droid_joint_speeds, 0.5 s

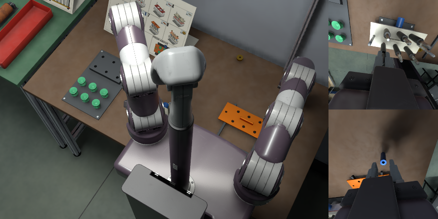R joints -5 70 17 55 0 38 5, 562 -146 92, -1 0 -100, 0 -100 0, 36. L joints 44 9 49 125 -1 -3 -43, 203 326 196, 0 0 -100, 0 -100 0, 9. Torso joints 918. Base. Camera -373 -176 1573, 38 26 -89, 51 -86 -3

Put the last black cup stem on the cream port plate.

[0.00, 0.00, 0.00, 0.00, 0.00, 0.00, 0.00, 0.62, 0.01, 0.09, 0.05, -0.06, -0.07, -0.07, 0.06, 1.00, 0.000, 0.000, 0.000, 0.000]
